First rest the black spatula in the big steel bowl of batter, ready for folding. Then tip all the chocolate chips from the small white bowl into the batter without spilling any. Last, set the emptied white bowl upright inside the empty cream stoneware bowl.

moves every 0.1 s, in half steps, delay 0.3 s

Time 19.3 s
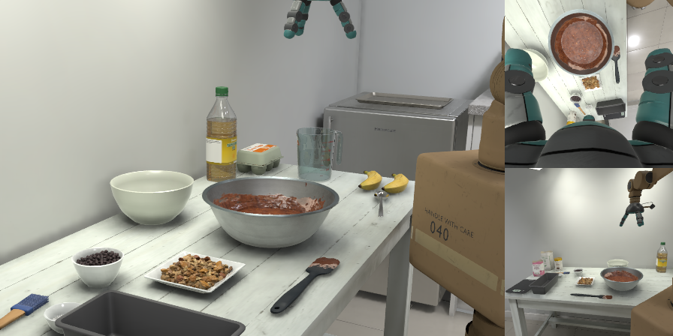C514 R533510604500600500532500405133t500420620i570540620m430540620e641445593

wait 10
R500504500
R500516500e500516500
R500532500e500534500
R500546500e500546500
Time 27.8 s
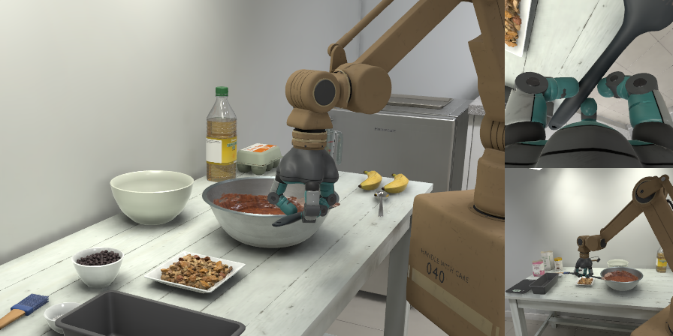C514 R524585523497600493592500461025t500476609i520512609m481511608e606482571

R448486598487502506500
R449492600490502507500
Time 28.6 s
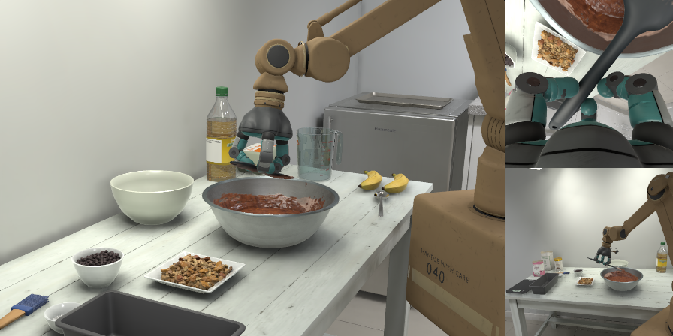C514 R504576562488596475592501460025t500476609i520511609m481511608e607479587

R485548532
R493530514497500502500
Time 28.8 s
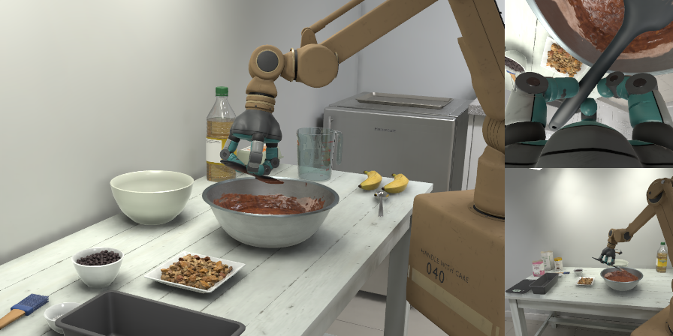C514 R499580570486595470592501460025t500476609i520511609m481511608e602481590

R498514504
R501502502
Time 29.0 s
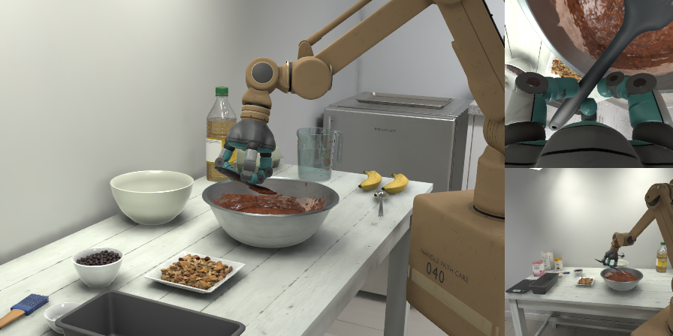C514 R497586576484593467591502459025t500476609i520511609m481511608e598483592

hold
hold
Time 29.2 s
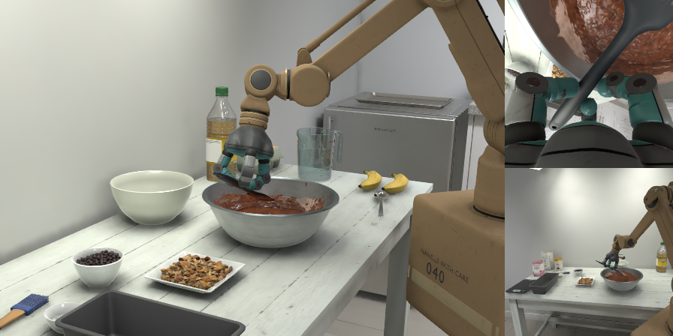C514 R496589576483593466592502460025t500476609i520511609m481511608e595485593

R502520499
R502542499
R500552500
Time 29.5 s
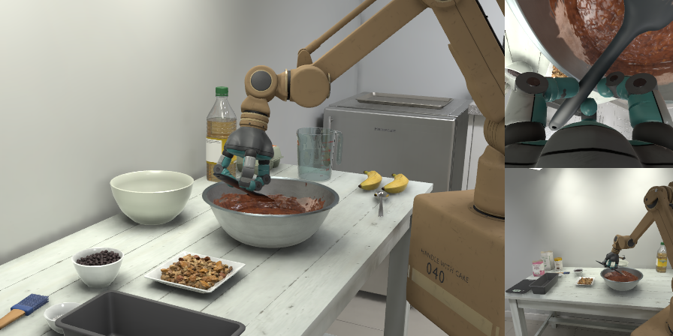C514 R496589577483593466592502460025t500476609i520511609m481511608e595485593

R500546500
R500538500
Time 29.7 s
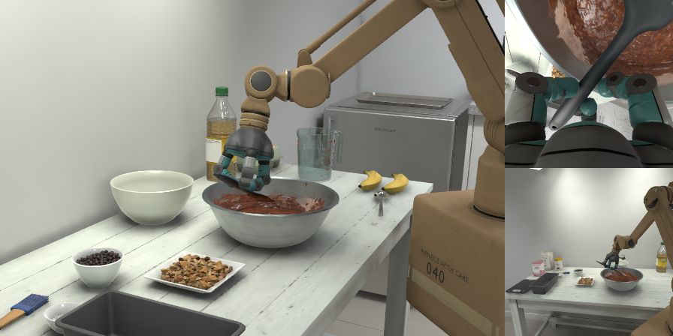C514 R496591577483593466592502460025t500476609i520511609m481511608e594485593

R500530500
R501518502
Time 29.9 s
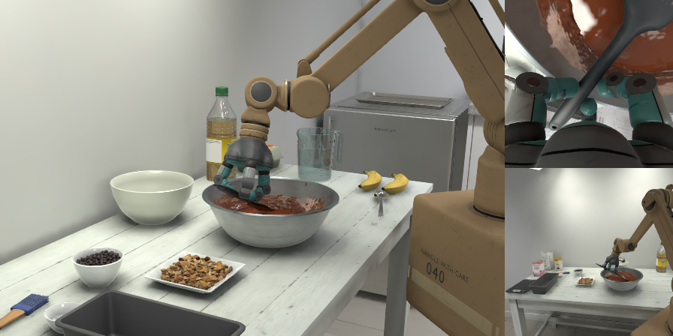C514 R496596576483593466592502460025t500476609i520511609m481511608e591488593

R503506501
hold
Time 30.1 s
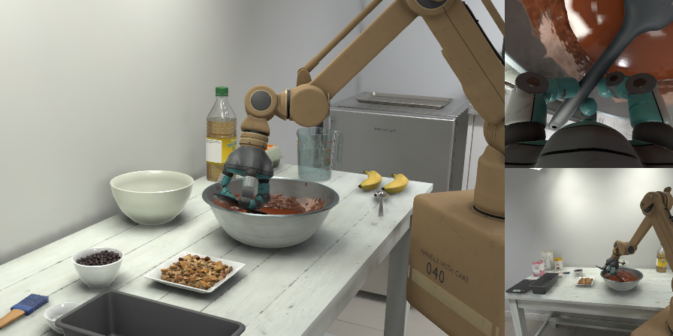C514 R496600576483593466592502460025t500476609i520511609m481511608e589489593

R500500500
hold
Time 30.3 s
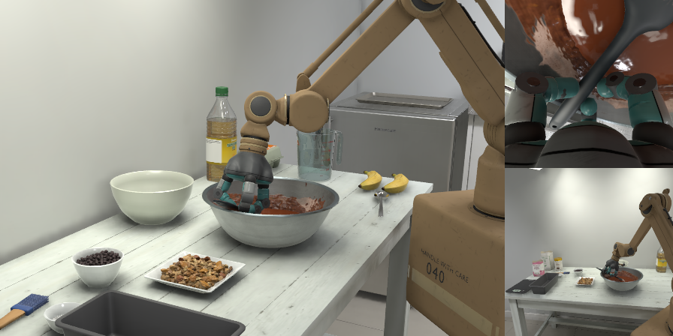C514 R496603576483593466592502460025t500476609i520511609m481511608e587490593

hold
Rt500502499i498499498
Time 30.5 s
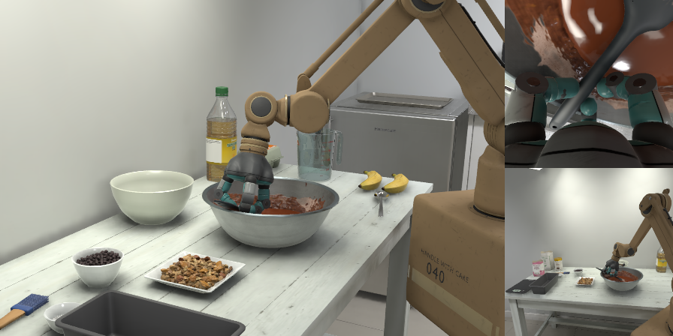C514 R496603576483593466592502460025t500476609i520511609m481511608e587490593

Rt500499500i501501499m498501500
Rt500495500i505503500m494503501
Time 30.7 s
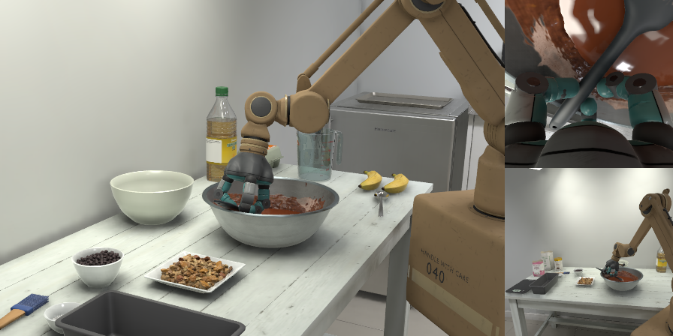C514 R496603576483593466592502460025t500476609i520511609m481511608e587490593

Rt500494501i507504501m493504502
Rt500494501i507504501m493504502
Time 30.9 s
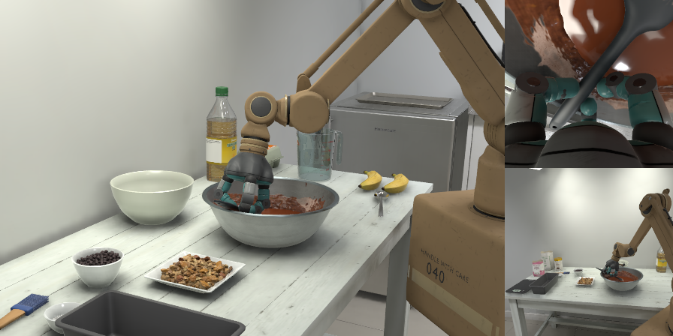C514 R496603576483593466592502460025t500476609i520511609m481511608e587490593

Ri504502501
Rt500499500m498501500
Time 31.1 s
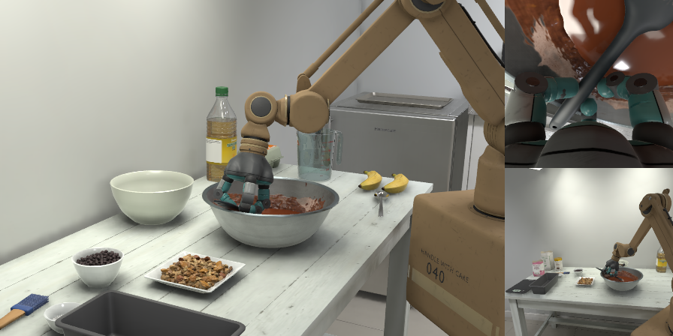C514 R496603576483593466592502460027t500475609i521512609m480512608e587490593

hold
hold
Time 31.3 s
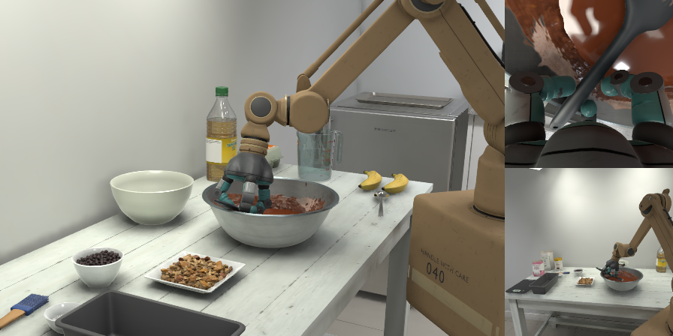C514 R496603576483593466592502460036t500471609i525514609m476514609e587490593

hold
R500478500t500497500i503502500m497502500
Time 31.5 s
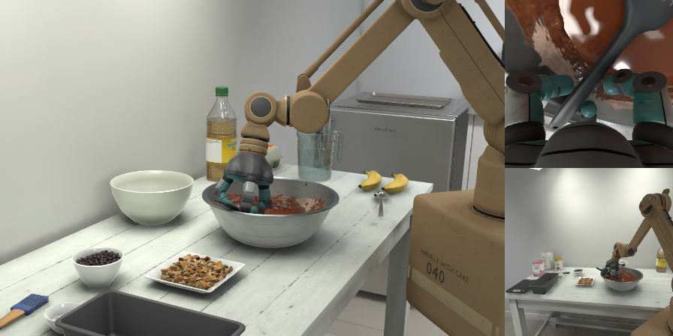C514 R496603576483593466592502460040t500469610i526515610m474515610e587490593

R500454500t500493502i506503502m494503502
R497428495501502502500t500490505i508505505m491505505
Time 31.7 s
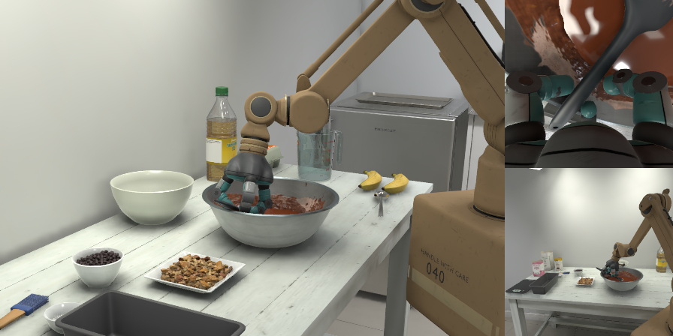C514 R496603576483593466592502460040t500470609i526515610m474515609e587490593

R489412491t500489507i509505507m490506508
R479402483501504504500t500490507i510506508m491505507
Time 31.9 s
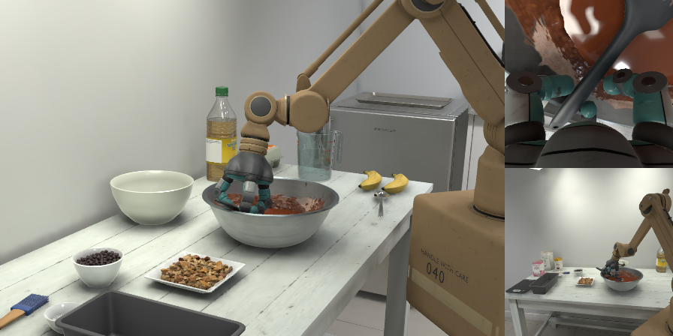C514 R496602576483593466592502460040t500469609i527515610m473515609e588490593

R470398477502506506500t500489506i511506506m489506506
R457406469500506507500t500488503i511507503m489506503
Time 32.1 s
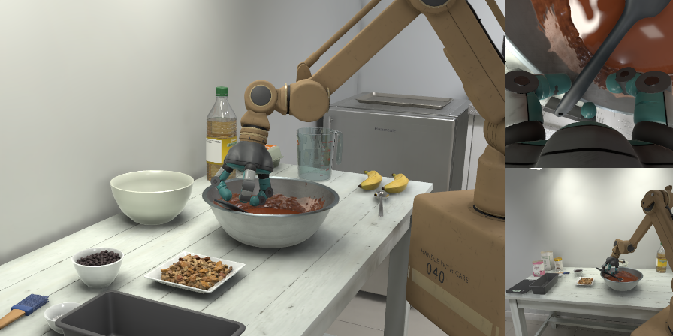C514 R496595576483593467591502459050t500464611i531518611m470518611e592487593

R445418458501506509500t500487502i511507501m488507502
R428442447501508509500t500487500i511507500m489507500
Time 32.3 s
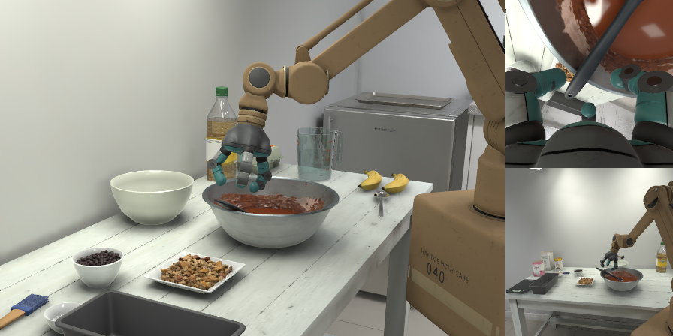C514 R494585575482593467591503458063t500458616i536521616m464521616e596484592

R418464440501508509500t500488500i511507500m489507500
R411490437501506509500t500490500i509505500m491505500
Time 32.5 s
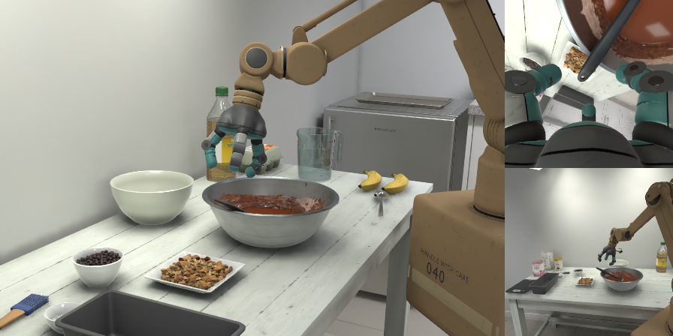C514 R490575572479593469590506456076t500451619i542524619m458524619e599482591

R410508435500506507500
R411516433500506507500
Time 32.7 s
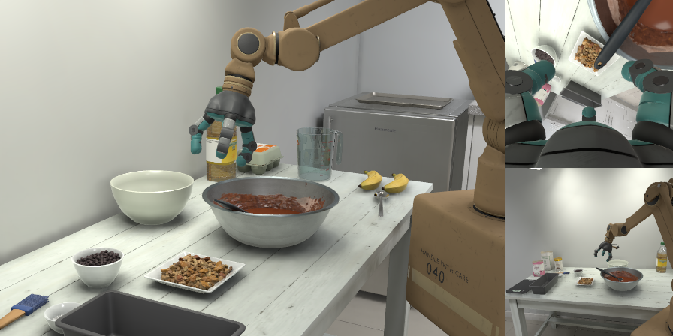C514 R483568567476592470589508454091t500443620i548528620m452528620e598483590

R411520433503506508500i502501500
R412522434503506508500
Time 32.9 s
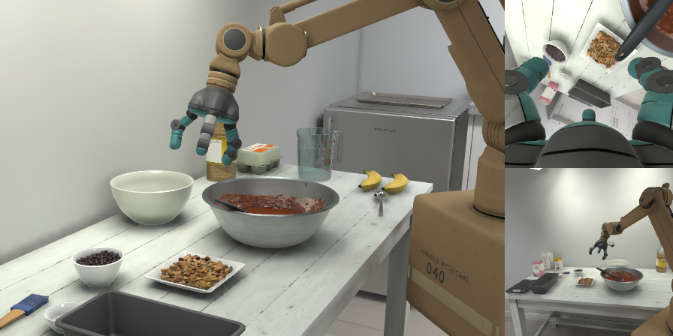C514 R474567561473592471587511452105t500437620i554531620m446531620e592487587

R412526434500506507500
R414536438500506507500
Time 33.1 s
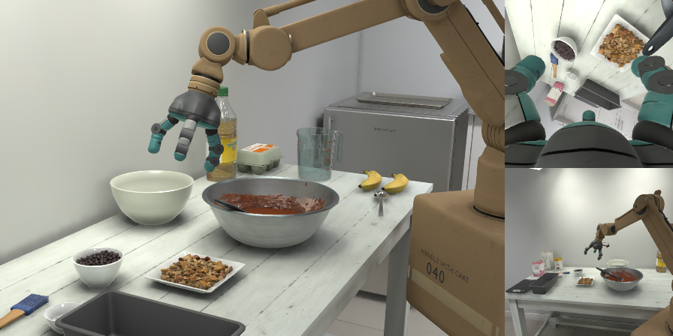C514 R465568554471591472586512451110t500434620i556533620m443533620e585493584

R421550440501506509500
R430566446502506511500
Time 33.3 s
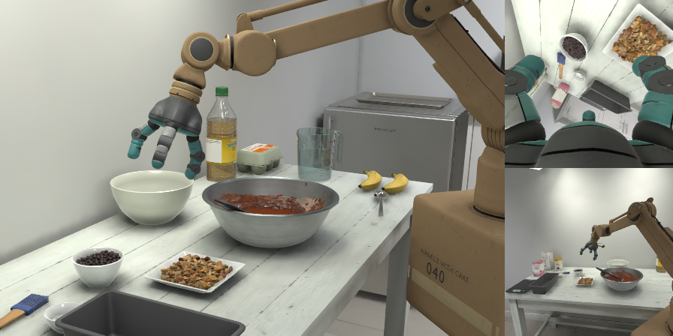C514 R456570547468591474585515449111t500434620i557533620m443533620e578500581

R439578452501508509500
R451586463501506509500
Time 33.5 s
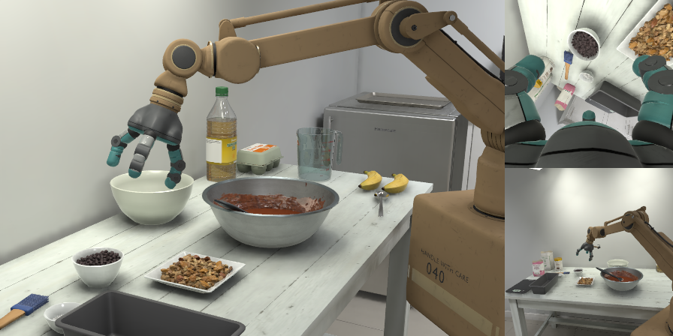C514 R447573541466590474583516447111t500434620i557533620m443533620e571509577

R462586473500506507500
R476568482
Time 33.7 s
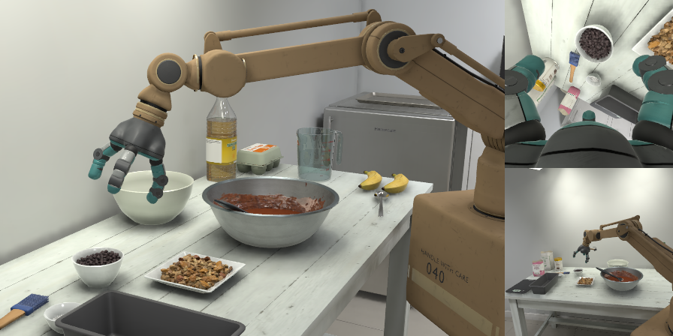C514 R440580535463590476582519446111t500434620i557533620m443533620e565520574

R485546488501502504500
R494522495
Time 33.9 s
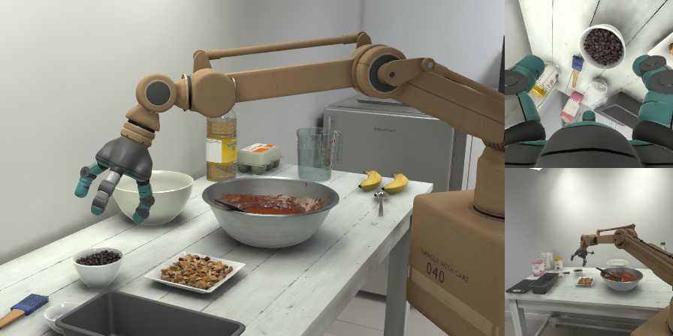C514 R435588531460589477580521444111t500434620i557533620m443533620e561530571

hold
hold
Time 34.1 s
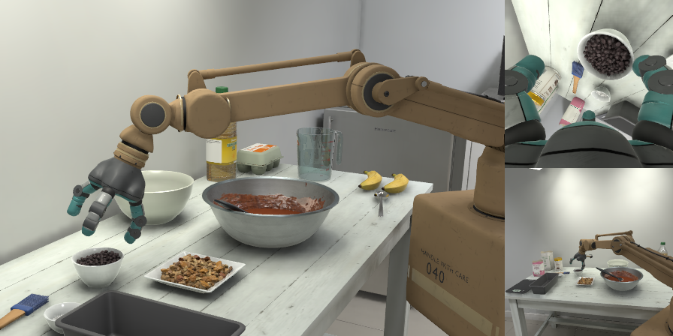C514 R432596529458588478579523443111t500434620i557533620m443533620e559538570

hold
hold
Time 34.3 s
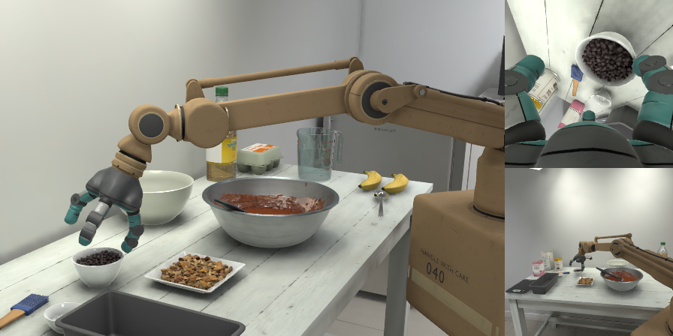C514 R431599529457588478578524443111t500434620i557533620m443533620e559541569

R505512504502502496500
R509524506503502493500
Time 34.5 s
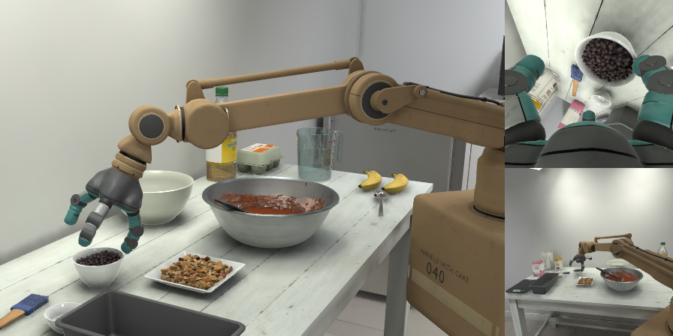C514 R431599529457588478578524443111t500434620i557533620m443533620e559541569

R508534504502500496500
R504534502
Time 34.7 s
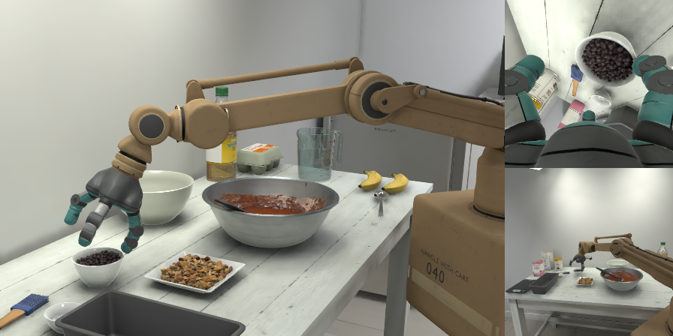C514 R431599529457588478578524443111t500434620i557533620m443533620e559541569

R500536500
R497536499
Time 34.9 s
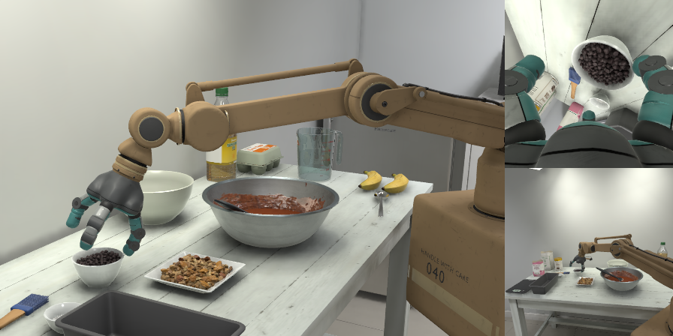C514 R432601529459589479578523442111t500434620i557533620m443533620e558542569

R496532498
R499526498
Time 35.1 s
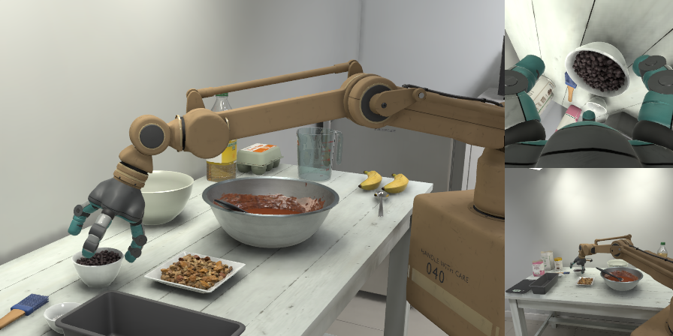C514 R432605529459589480579523443111t500434620i557533620m443533620e558543569

R500514500
R500504500
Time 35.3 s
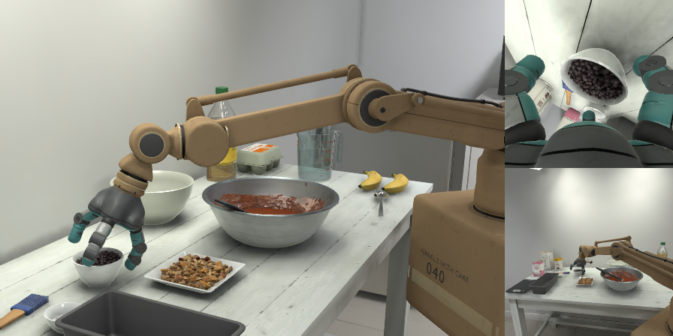C514 R432609529459589480579523443111t500434620i557533620m443533620e558545569

hold
R500500500
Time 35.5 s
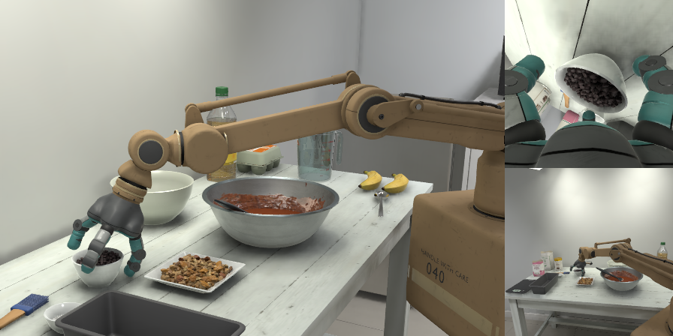C514 R431612529459589480579523443111t500434620i557533620m443533620e557548569

Rt500501500i499499500m501499500
Rt500505500i496498500m504498500
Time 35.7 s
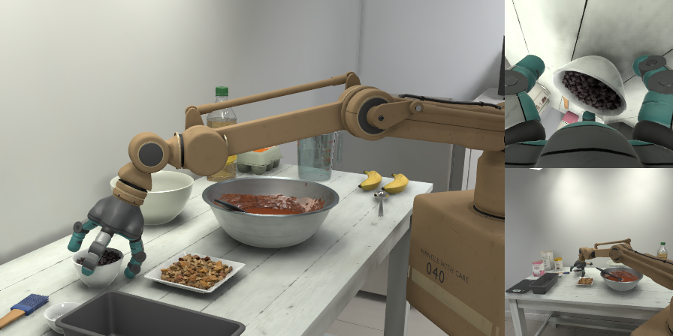C514 R431612529459589480579523443111t500434620i557533620m443533620e557549569

R500502500t500508500i493496500m507496500
R500502500t500511500i491495500m509495500
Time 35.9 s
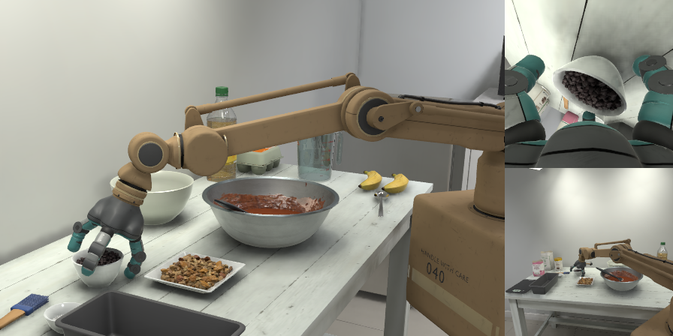C514 R431613529459589480579523443111t500434620i557533620m443533620e557549569

R500502500t500512500i490494500m510494500
R500504500t500512500i490494500m510494500
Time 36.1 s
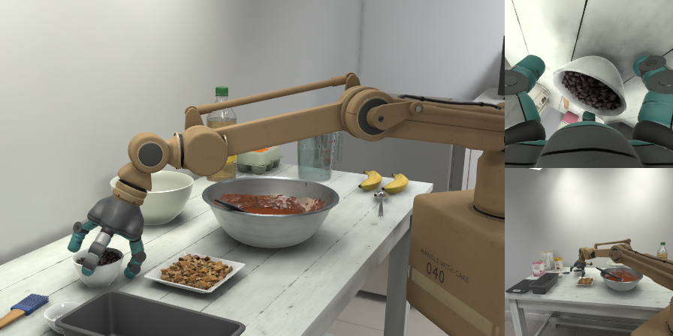C514 R431613529459589480579523443109t500435620i556533620m444532620e557549569

Rt500501500i490494499m499500500
R501504502t500501500i499500500m501499500
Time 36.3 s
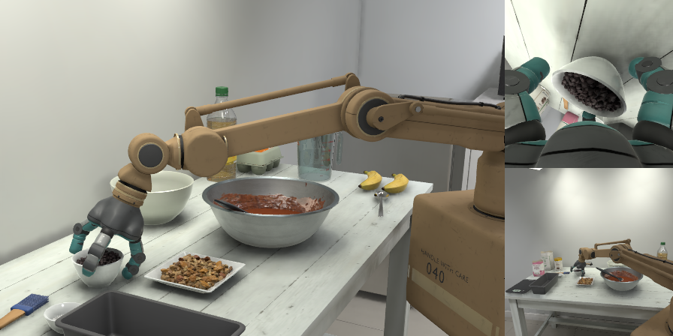C514 R431613529459589480579523443098t500441620i552530620m448530620e557549569

Rt500505499i496497499m508495499
R500502500t500512498i490494498m516491497
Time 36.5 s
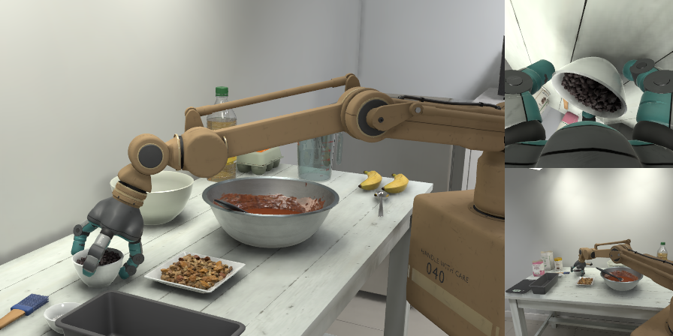C514 R431613529459589480579523443089t500445620i546527620m451528620e557549569

R502502499t500515497i485491496m519489496
hold
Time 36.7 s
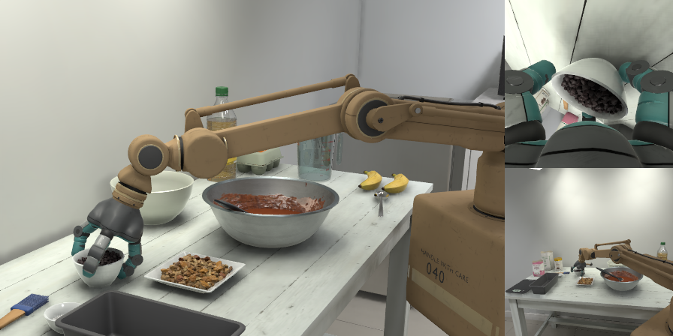C514 R431614529459589480579523443087t500445620i543525619m451528620e557549569

Rt500512498
hold
